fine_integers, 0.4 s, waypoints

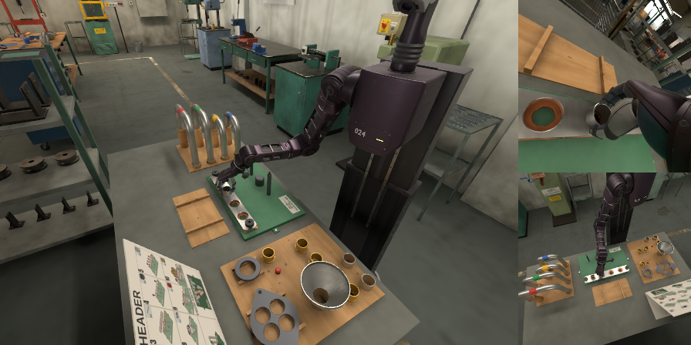R 362 -436 41, 1 -1 -100, 75 -66 1, 35, tips 14 14 105, 20 61 105, 5 61 105, -9 36 47, -18 35 43. Base. Camera 785 266 741, -53 -60 -60, -76 65 1
36227,-43576,4092,28578,12861,73,3506,1359,1358,10475,2002,6112,10549,532,6136,10524,-884,3560,4721,-1819,3468,4288,0,0,0

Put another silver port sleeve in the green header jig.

36159,-43565,4498,28577,12859,54,3971,1343,1011,10464,2045,6420,10553,535,6460,10515,-855,3537,4737,-1774,3427,4312,-5,4,-4
